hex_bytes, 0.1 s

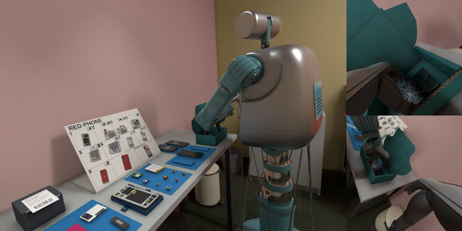R 439 280 1371, 0 100 0, -99 0 15, 96, tips 15 -12 123, 21 106 124, 4 106 125. L 236 405 1204, -2 100 1, 82 2 -57, 69, tips 15 -3 125, 21 -87 125, 4 -87 125. Base. Camera 433, -2 19 98, 100 9 0

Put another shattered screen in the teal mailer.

8008008008008008000008008008008008008008008008007D580D7058058038193887FF7EE8008007EC800800800800800800800
